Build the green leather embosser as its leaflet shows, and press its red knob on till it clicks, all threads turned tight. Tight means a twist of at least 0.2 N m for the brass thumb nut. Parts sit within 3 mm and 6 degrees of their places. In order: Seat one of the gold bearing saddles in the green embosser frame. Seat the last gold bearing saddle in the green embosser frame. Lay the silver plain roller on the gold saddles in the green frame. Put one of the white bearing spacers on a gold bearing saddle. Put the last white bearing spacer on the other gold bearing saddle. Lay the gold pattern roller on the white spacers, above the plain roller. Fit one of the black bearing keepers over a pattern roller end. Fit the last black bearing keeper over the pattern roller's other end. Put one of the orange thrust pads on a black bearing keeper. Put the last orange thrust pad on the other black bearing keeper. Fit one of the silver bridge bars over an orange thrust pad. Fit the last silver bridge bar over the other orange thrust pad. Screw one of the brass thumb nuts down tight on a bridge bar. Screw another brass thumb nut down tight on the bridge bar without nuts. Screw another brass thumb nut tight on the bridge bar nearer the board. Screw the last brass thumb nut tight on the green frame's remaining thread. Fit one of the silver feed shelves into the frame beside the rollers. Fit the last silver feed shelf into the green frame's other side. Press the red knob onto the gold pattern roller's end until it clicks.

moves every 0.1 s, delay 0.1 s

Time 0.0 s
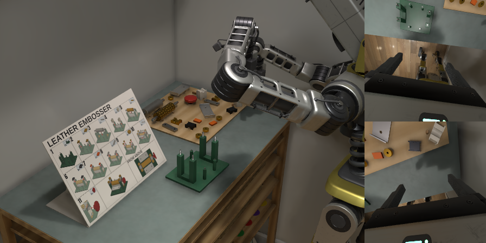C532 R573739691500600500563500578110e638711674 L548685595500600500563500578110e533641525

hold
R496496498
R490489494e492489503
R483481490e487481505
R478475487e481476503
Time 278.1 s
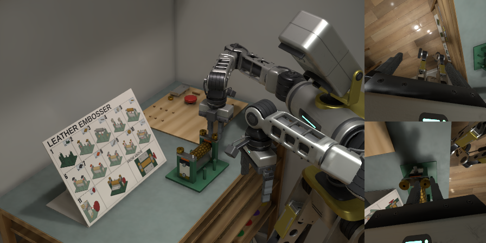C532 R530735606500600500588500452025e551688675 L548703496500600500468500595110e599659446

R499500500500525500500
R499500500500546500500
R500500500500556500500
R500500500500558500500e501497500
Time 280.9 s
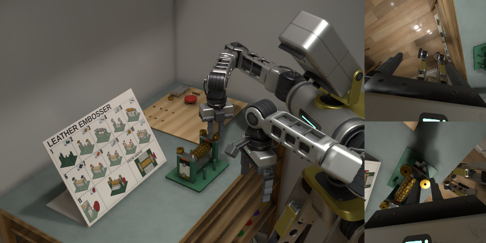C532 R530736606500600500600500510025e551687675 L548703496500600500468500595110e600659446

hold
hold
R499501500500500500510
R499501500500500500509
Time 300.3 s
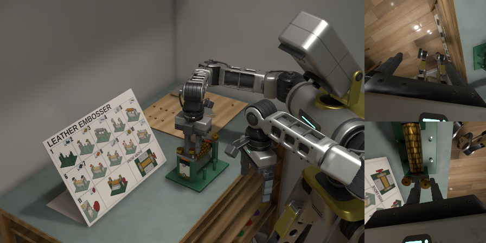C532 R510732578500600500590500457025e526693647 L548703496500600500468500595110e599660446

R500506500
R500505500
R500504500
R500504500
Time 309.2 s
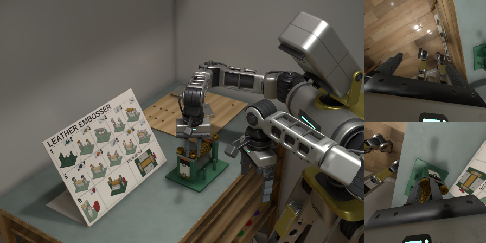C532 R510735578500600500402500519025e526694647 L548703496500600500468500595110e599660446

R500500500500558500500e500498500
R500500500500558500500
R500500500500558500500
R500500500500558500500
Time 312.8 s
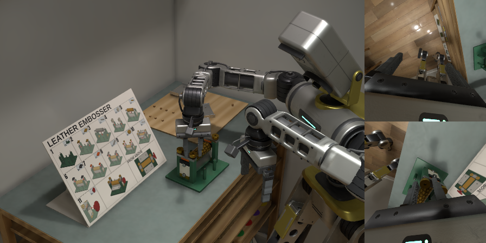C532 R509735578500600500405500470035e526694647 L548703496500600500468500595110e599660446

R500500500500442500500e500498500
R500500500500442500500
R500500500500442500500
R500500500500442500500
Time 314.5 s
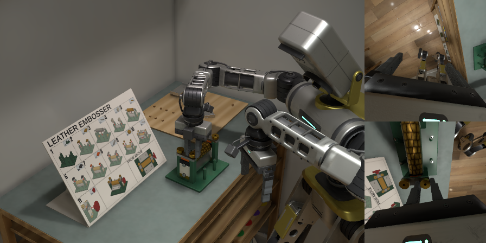C532 R510735578500600500589500455024e526693647 L548703496500600500468500595110e599660446

R500500500500553500500
R500500500500557500500
R499500500500558500500
R499500500500558500500
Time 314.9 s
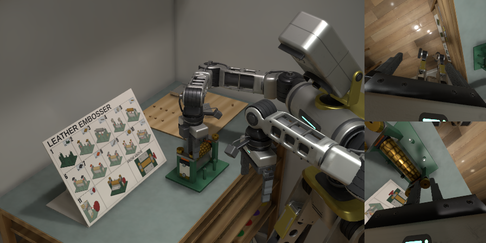C532 R510735578500600500532500405024e526694647 L548703496500600500468500595110e599660446

R499500500500558500500e500497500
R499500500500558500500
R500500500500558500500
R500500500500558500500
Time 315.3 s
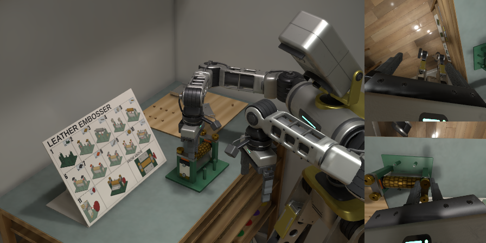C532 R510735578500600500448500415024e526694647 L548703496500600500468500595110e599660446

R500500500500558500500
R499500500500558500500e500498500
R500500500500558500500
R500500501501558500500
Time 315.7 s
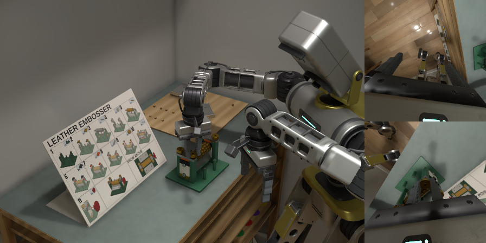C532 R510735578500600500401500486024e526694647 L548703496500600500468500595110e599660446

R500500501501558500500
R500501500500558500500
R500501500500558500500e500499500
R500501500500558500500
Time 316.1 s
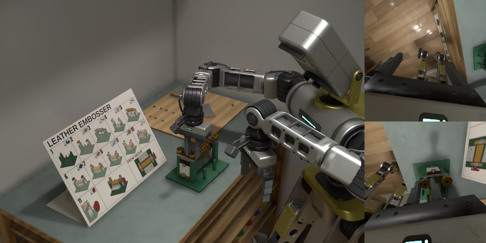C532 R510735578500600500426500567024e526694647 L548703496500600500468500595110e599660446

R500501500500558500500
R500501500500558500500e500498500
R500501500500558500500
R500501500500559500500
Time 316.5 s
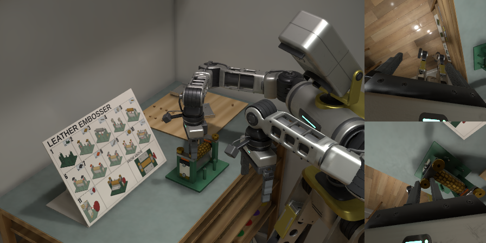C532 R509735578500600500505500600024e526694647 L548703496500600500468500595110e599660446

R500501500500558500500
R500501500500558500500
R500501500500558500500e500499500
R500501500500558500500
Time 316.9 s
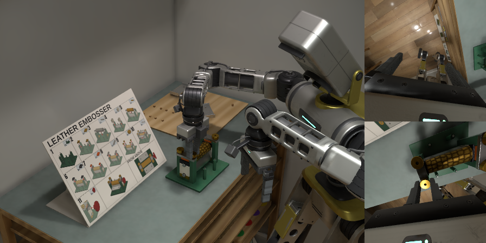C532 R510735578500600500580500560024e526694647 L548703496500600500468500595110e599660446

R500501500500545500500
R500501500500522500500
hold
hold
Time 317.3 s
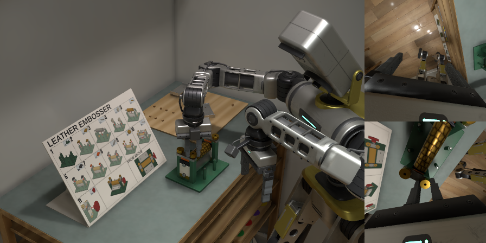C532 R510735578500600500599500511024e526694647 L548703496500600500468500595110e599659446

R500501500500499500510
hold
hold
R500500500500500500500
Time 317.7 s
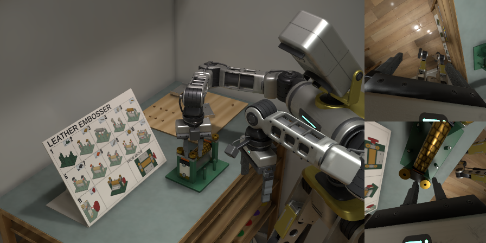C532 R510736578500600500599500512034e526694647 L548703496500600500468500595110e599660446

R500499500500496500500
R500499500500476500500
R499500500500454500500
R500500500500444500500e500498500
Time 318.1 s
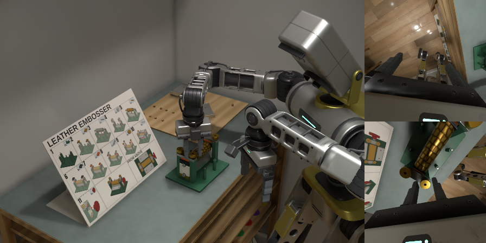C532 R510735578500600500593500536034e526694647 L548703496500600500468500595110e599659446

R500500500500442500500
R500500500500442500500
R500500500500442500500
R500500500500442500500
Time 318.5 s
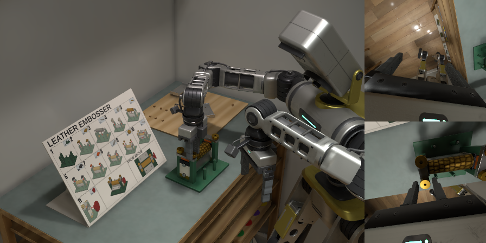C532 R509736578500600500532500595034e526694647 L548703496500600500468500595110e599659446

R500500500500442500500e500496501
R500500500500442500500
R500500500500442500500
R500500500500441500500
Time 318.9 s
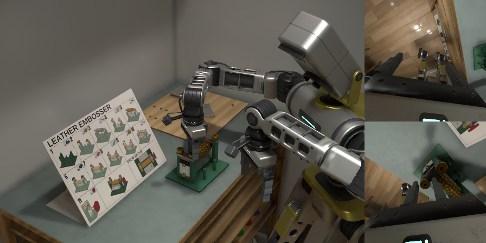C532 R509735578500600500447500585034e526694647 L548703496500600500468500595110e599660446

R500500500500442500500
R500500500500442500500
R500500500500442500500e500499500
R500500500500442500500
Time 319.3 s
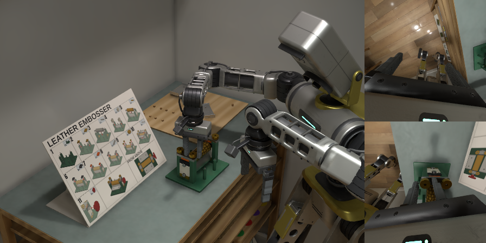C532 R509736578500600500401500513034e526694647 L548703496500600500468500595110e599660446

R500500500500442500500
R500500500500442500500
R500500500500442500500e500496501
R500500500500442501500
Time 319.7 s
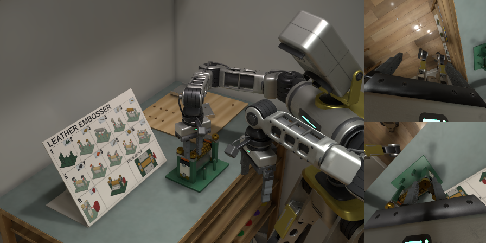C532 R510736578501600500427500432034e526694647 L548703496500600500468500595110e599660446

R500500500500442501500
R500500500500442500500
R500500500500442499500
R500500500500442500500
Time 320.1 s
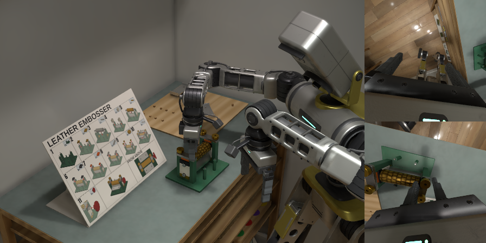C532 R509736578500600500506500400034e526694647 L548703496500600500468500595110e599660446

R500500500500442500500
R500500500500442500500e500498500
R500500500499446500500
R500500500499466500500
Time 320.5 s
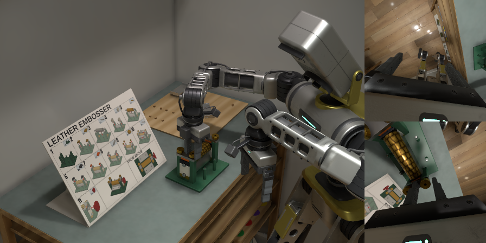C532 R509736578500600500580500440034e526694647 L548703496500600500468500595110e599659446

R500500500500488500466
hold
hold
hold
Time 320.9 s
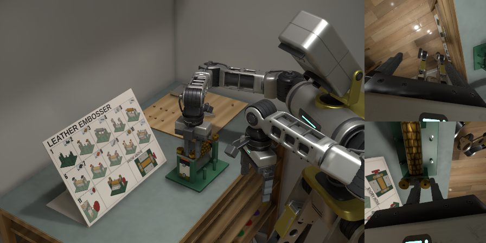C532 R510736578500600500591500458024e526694647 L548703496500600500468500595110e599660446

R500500500500504500500
R500500500500525500500
R500500500500547500500
R500500500500556500500e500499500
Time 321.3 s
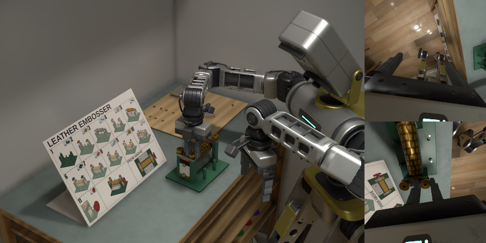C532 R510736578500600500576500436024e526694647 L548703496500600500468500595110e599660446

R499500500500557500500
R499500500500558500500
R499500500500558500500e500498500
R499500500500558500500
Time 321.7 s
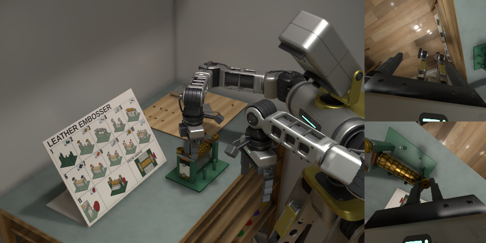C532 R510736578500600500500500400024e526694647 L548703496500600500468500595110e599659446

R499500500500558500500
R499500500500558500500
R499500500500559500500
R500500500500559500500e500497501
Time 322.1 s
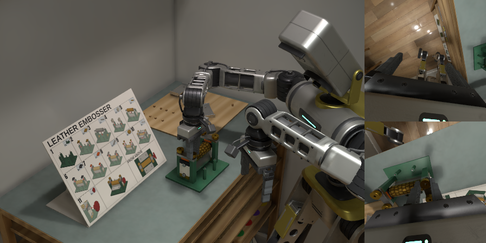C532 R510736578500600500423500436024e526695647 L548703496500600500468500595110e599659446

R500500501500558500500
R500500501500558500500
R500500501500558500500
R500500500500558499500
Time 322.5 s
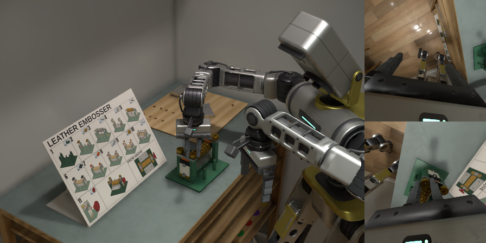C532 R510736578500600500402500519024e526694647 L548703496500600500468500595110e599660446

R500500500500558499500
R500500500500558500500e500497500
R500500500500558500500
R500500500500558500500
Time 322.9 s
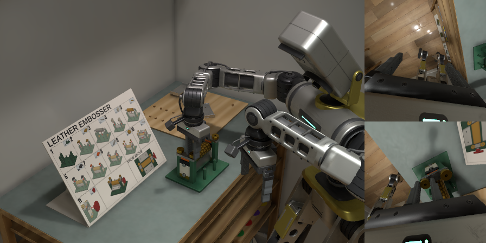C532 R509736578500600500452500588024e526694647 L548703496500600500468500595110e599659446

R500500500500558500500
R500500500500558500500
R500500500500558500500e500497501
R500500500500558500500
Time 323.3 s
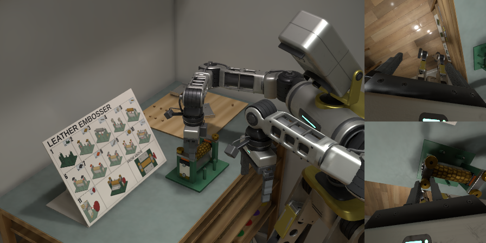C532 R509736578500600500537500593024e526694647 L548703496500600500468500595110e599660446

R500500500500558500500
R500500500500558500500
R500500500500554500500
R500500500500534500500
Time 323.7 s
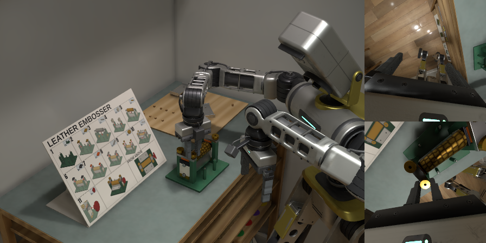C532 R510736578500600500595500532024e526694647 L548703496500600500468500595110e599660446

R500500500500512500500
R500500500500502500500
hold
R500500500500500500510
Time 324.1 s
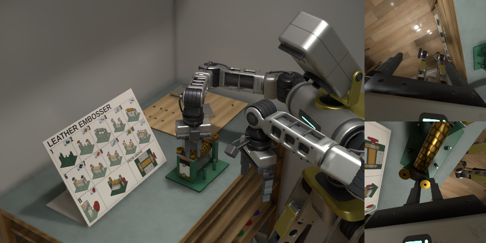C532 R510736578500600500599500512024e526694647 L548703496500600500468500595110e599660446

hold
hold
hold
R500500500500496500500
R500500500500477500500
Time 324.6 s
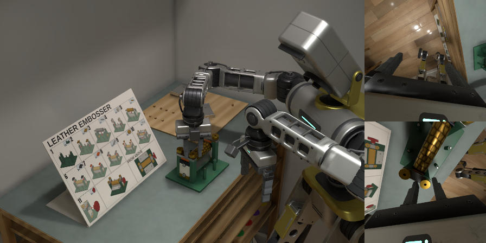C532 R510736578500600500599500513034e526694647 L548703496500600500468500595110e599660446

R500500500500457500500e500497500
R500500500500448500500
R500500500500447500500
R500500500500447500500
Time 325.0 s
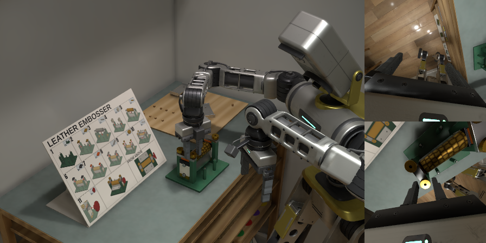C532 R510736578500600500572500569034e526694647 L548703496500600500468500595110e599660446

R500500500500446500500
R500500500500446500500
R500500500500447500500e500497500
R500500500500447500500
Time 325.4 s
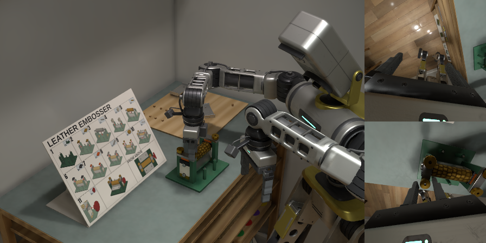C532 R510736578500600500500500600034e526694647 L548703496500600500468500595110e599660446

R500500500500446500500
R500500500500446500500
R500500500500446500500
R500500500500446500500
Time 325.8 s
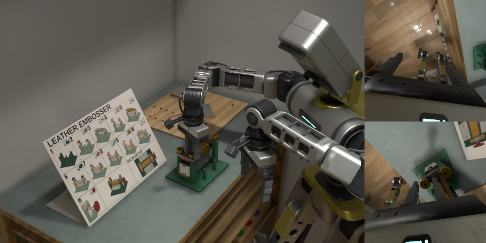C532 R510736578500600500427500568034e526694647 L548703496500600500468500595110e599660446

R500500500500447500500e500496501
R500500500500447500500
R500499501500446500500
R500500500500446500500
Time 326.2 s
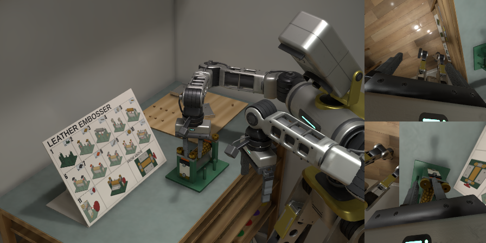C532 R510736578500600500400500494034e526694647 L548703496500600500468500595110e599660446

R500501500500447500500
R500500500500447500500
R500500500500450501500
R500500500500469501500
